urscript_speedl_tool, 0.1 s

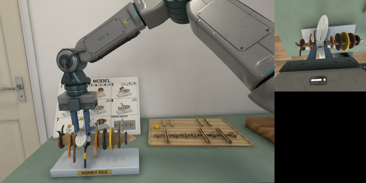R -193 217 534, 1 100 7, 100 -1 0, 25. Base. Camera 355, -1 18 98, 100 4 0

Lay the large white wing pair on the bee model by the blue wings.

speedl(in_tool([0.005, -0.005, 0.008, 0.00, -0.26, 0.00]), a=5)
rq_move(219)
set_base([0.000, 0.000, 0.00])
